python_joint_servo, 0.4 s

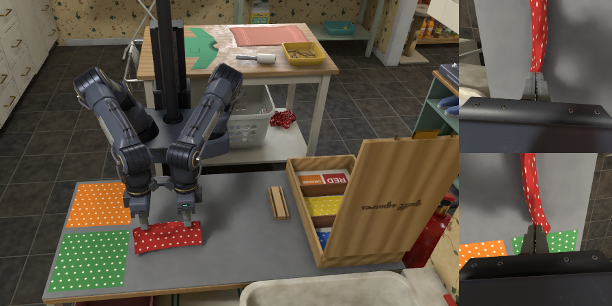R joints -13 56 9 54 -30 72 -63, 636 -69 94, 12 0 -99, 99 1 12, 2. L joints -16 57 6 53 -28 72 -62, 635 54 94, 12 0 -99, -99 -1 -12, 2. Torso joints 491. Base. Camera 1395 80 946, -78 9 -62, 10 99 2
right.servo_j([-0.235, 0.979, 0.153, 0.950, -0.524, 1.254, -1.105])
right.gripper.move(0.002)
left.servo_j([-0.285, 0.995, 0.099, 0.932, -0.481, 1.252, -1.083])
left.gripper.move(0.002)
torso.move(0.491)
base.move(0.000, 0.000, 0.000)

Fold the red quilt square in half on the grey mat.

right.servo_j([-0.249, 0.844, 0.131, 1.239, -0.566, 1.052, -0.998])
right.gripper.move(0.001)
left.servo_j([-0.309, 0.863, 0.074, 1.219, -0.525, 1.054, -0.979])
left.gripper.move(0.001)
